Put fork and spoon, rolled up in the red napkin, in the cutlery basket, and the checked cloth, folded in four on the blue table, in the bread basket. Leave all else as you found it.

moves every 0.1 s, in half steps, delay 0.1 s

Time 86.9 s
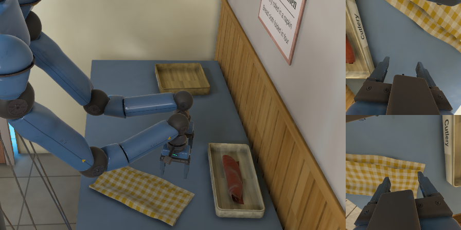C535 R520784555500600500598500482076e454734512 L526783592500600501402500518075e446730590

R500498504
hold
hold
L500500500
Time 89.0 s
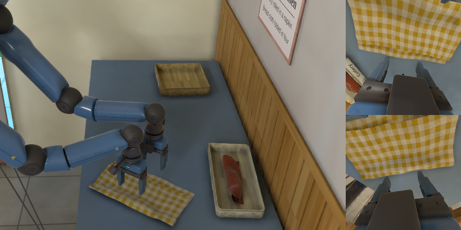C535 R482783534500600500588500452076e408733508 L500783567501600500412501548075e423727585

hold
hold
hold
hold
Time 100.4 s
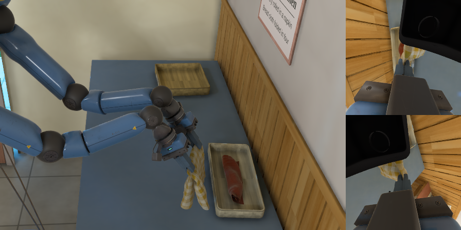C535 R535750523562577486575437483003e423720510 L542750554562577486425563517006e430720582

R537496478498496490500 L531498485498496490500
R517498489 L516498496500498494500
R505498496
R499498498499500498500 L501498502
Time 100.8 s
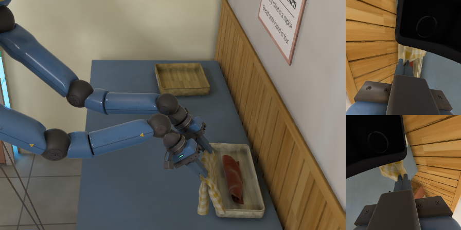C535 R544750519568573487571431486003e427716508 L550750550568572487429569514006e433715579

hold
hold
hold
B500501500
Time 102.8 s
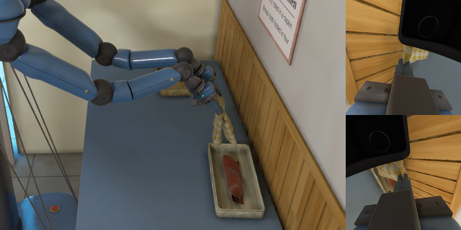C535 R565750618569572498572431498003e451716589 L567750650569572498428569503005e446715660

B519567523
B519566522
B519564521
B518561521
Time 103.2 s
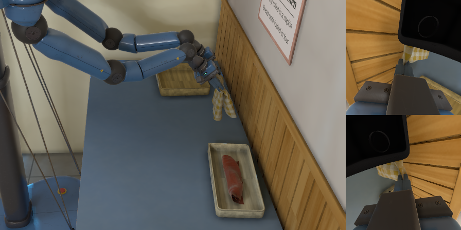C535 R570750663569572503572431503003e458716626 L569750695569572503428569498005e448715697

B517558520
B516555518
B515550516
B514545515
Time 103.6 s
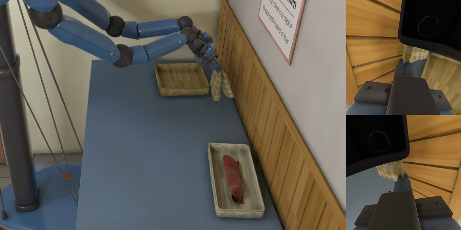C535 R571750703569572507572431507003e462716659 L568750735569572507428569493005e448715729

B512539514
B510533512
B508527509
B506521507
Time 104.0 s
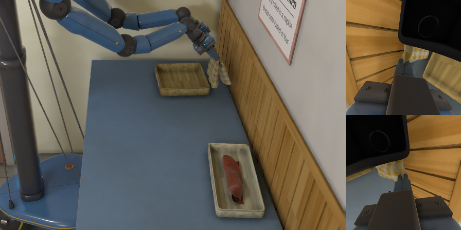C535 R571750731568572510571431510003e463716682 L566750762569572510429569490005e446715751

B504514505
B503507502
hold
hold
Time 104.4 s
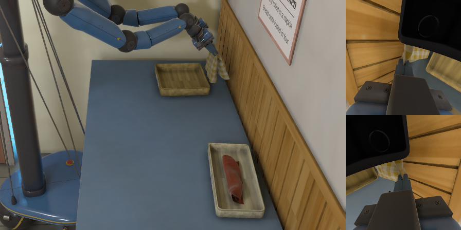C535 R570750741568572511571431511003e463716690 L565750772569572511429569489005e445715759

hold
hold
hold
hold
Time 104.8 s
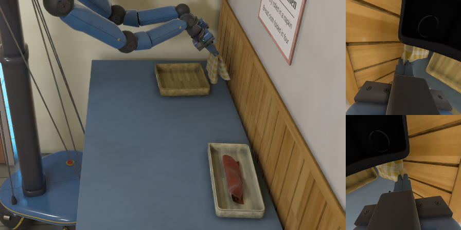C535 R570750740568572511571431511003e464716690 L565750771568572511429569489005e446715759

hold
hold
hold
R499498498 L499498498
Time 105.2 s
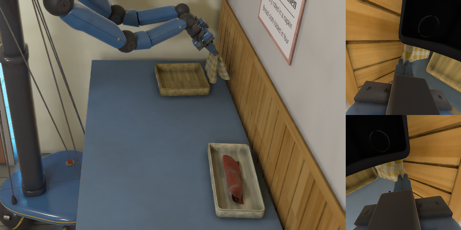C535 R570750740568572511571431511003e464716690 L565750772569572511429569489005e446715759

hold
hold
hold
R500500500
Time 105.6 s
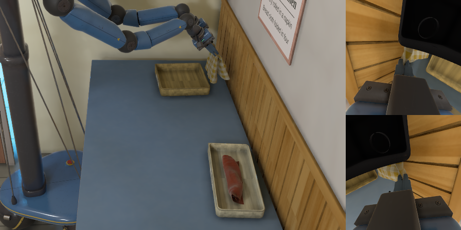C535 R570750740568572511571431511003e464716690 L565750771569572511429569489005e446715759

hold
R496498506 L496500506
R493498514 L491500515
R489506522500498500500 L488506522
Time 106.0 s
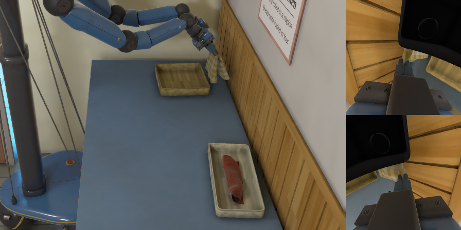C535 R570750741568572511571431511003e463716690 L565750772568572511429569489005e445715759

R487518525 L487516527500498500500
R489534522 L488534522
R493550514 L489552515500498500500
R486556504 L485556506499498503500
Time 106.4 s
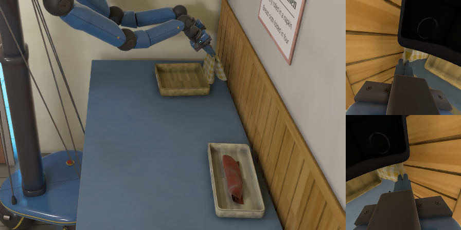C535 R567756746568572511571431512003e463715692 L562756777568572511429569488005e443718761

R474556495500498504500 L475554497500500504500
R458550492498500510500 L458548493499500509500
R442542490497500514500 L442540491498500512500
R434538488496500517500 L433538489496500517500
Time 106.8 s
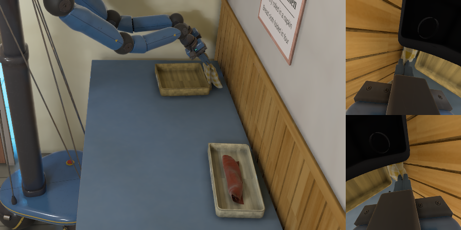C535 R561767746565576511575435512003e459719692 L555767777564576511425565488005e439723761

R432540487497500519500 L430540488497500519500
R432544487495500519500 L433542489498500520500
R434548488496500521500 L435546490496500521500
R436548487496500521500 L437548489496500521500
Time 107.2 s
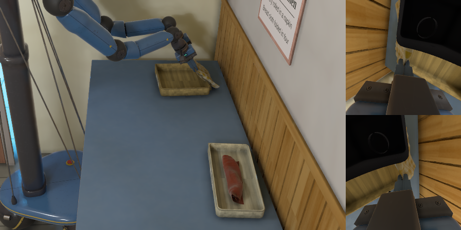C535 R546777743553584509583446514003e452727689 L540777774553584509417554486005e430730760

R434548488496500521500 L435548490496500521500
R437544489496500521500 L437546489496500521500
R442542490498500520500 L442542490497500519500
R449540491499500518500 L449540491499500518500
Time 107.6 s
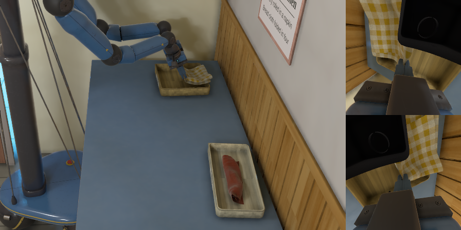C535 R532787741540591507590460515003e447731686 L527787772540592506410540485005e424735760

R455538491498500516500 L456536492498500516500
R462534492497500514500 L463532494497500514500
R467530494496500512500 L467528494498500512500
R474520495498500510500 L475522497499500509500
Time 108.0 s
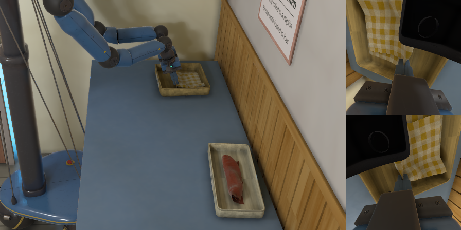C535 R523795739529595505594470516003e444734685 L517795770529595505406530484005e421737759

R483512496 L482514499498500505500
R492506497499500503500 L491506499499500503500
hold
R499500498
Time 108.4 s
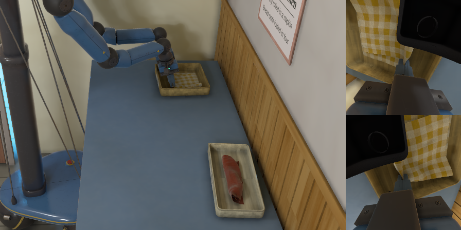C535 R519798739526597504595474516003e444734684 L514798770526597504405526484004e419738759

hold
R500500500500500500517 L500500500500500500516
hold
hold
hold
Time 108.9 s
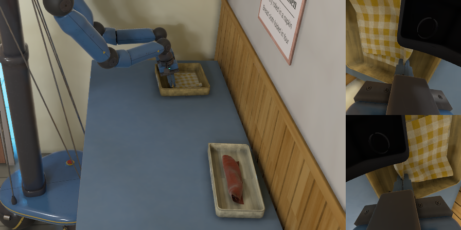C535 R519798739526597504595474516013e444734684 L514798770526597504405526484011e420738759

hold
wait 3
L498498501
R499498503
hold
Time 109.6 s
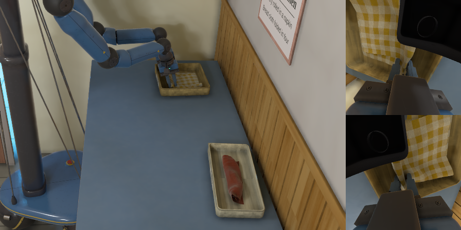C535 R519798739526597504595474516020e444734684 L514798770526597504405526484020e419738759

hold
R495498498501500502500 L495498498501500502500
R490496496500500504500 L490494498500500504500
R485488495498500505500 L484486498498500505500
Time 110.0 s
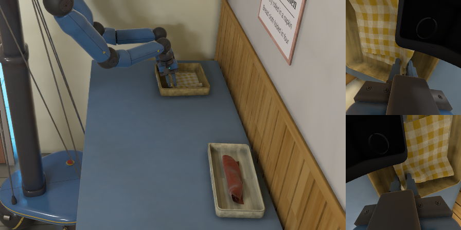C535 R519798739525597504596475516020e444734684 L513798770525597504405525484020e419738759

R481476497499500507500 L482476499499500507500
R484460494 L483462501
R490446491501500502519 L487446505499500503519
R491436484499500498500 L486434512499500498500
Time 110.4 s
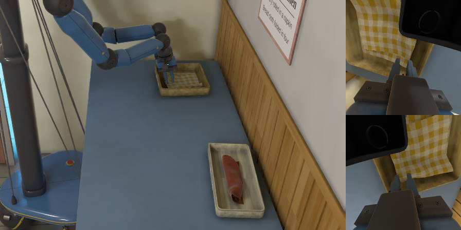C535 R515791737521598504596478516020e442735683 L510791770521598504404522484020e418739759

R493428477500500494540 L483428518501500493540
R485428465502500488540 L475428528504500488537
R477430455504500483540 L464428534504500483530
R473436451503500481539 L457436537503500481500
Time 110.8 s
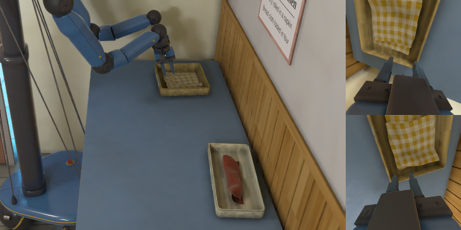C535 R513775731528596505595472516039e439739680 L505775775528596505405529484062e414741760

R472442453503500481500 L456444535503500481500
R478458463501500487500 L468458526501500487500
R488474477501500491500 L482474518501500493500
R496490491 L493490509
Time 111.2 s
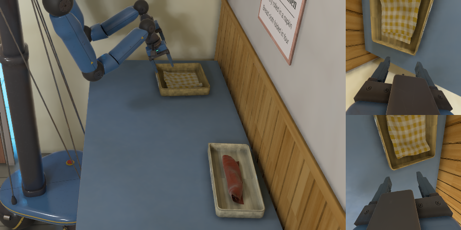C535 R507764722539592507591460515070e430744672 L497764781540592506410540485070e405745761

R501498497499500498500 L499498503
hold
hold
hold
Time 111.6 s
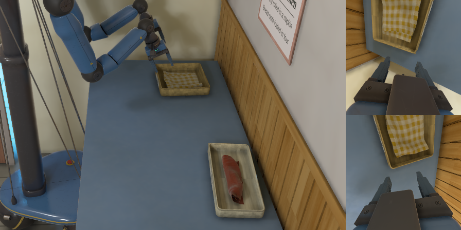C535 R507763721540591507590459515070e429745671 L497763782540592507410540485070e404745761

hold
hold
R500500500
hold
hold
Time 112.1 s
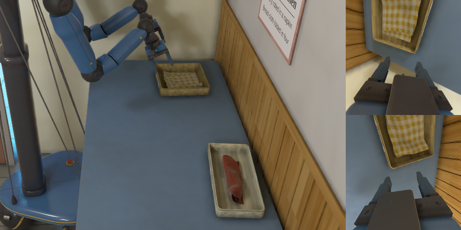C535 R507763721540591507590459515070e429745671 L497763782540592507410540485070e404745761

hold
hold
hold
hold
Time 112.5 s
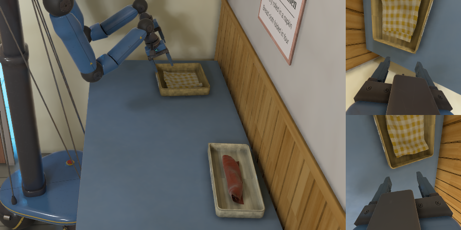C535 R507763721540591507590459515070e429745671 L497763782540592507410540485070e404745761

hold
hold
hold
hold
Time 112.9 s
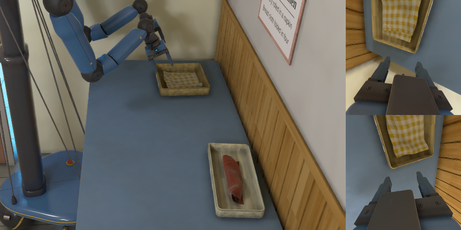C535 R507763721540591507590459515070e429745671 L497763782540592507410540485070e404745761

done
